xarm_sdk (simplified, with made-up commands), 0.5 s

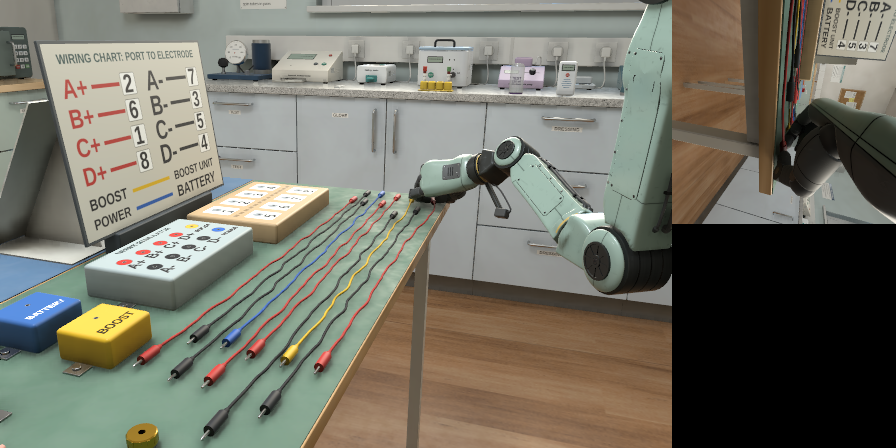R 451 -430 726, 30 -78 -55, 95 31 8, 0, tips 22 43 128, 25 68 130, 8 52 87, -13 48 77. Base. Camera 235 881 1084, 31 -90 -30, -94 -33 1
arm.set_servo_cartesian([450.8, -430.4, 726.4, 172.1, 56.0, 101.5])
arm.set_gripper_position(0)
arm.move_thumb(21.8, 42.8, 127.9)
arm.move_index(24.7, 68.1, 130.3)
arm.move_middle(8.0, 51.9, 87.2)
arm.move_ring(-13.4, 48.5, 77.1)
base.move(0.0, 0.0, 0.0)

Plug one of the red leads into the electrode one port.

arm.set_servo_cartesian([449.5, -430.0, 720.3, 173.0, 56.0, 102.2])
arm.move_thumb(23.9, 59.0, 119.9)
arm.move_index(27.8, 51.5, 120.9)
arm.move_middle(8.0, 51.9, 79.5)
arm.move_ring(-13.4, 49.5, 71.0)
base.move(0.1, 0.1, 0.0)
